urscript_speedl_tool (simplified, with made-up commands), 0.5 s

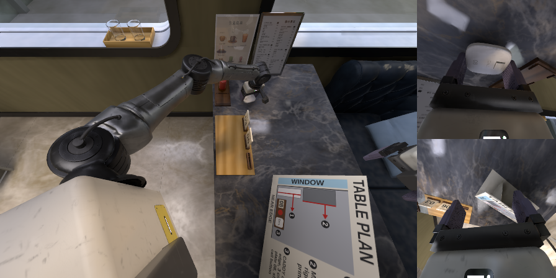R 439 333 61, 21 97 10, 45 0 -89, 94. L 228 622 555, -4 99 15, -95 0 -32, 72. Base. Camera 1414, 0 91 41, 100 0 0

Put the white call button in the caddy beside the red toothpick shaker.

right: speedl(in_tool([0.000, 0.000, 0.000, 0.00, 0.00, 0.00]), a=5)
right: rq_move(0)
left: speedl(in_tool([-0.016, 0.099, -0.017, -0.24, 0.00, -1.59]), a=5)
left: rq_move(82)
set_base([0.000, 0.000, 0.000])
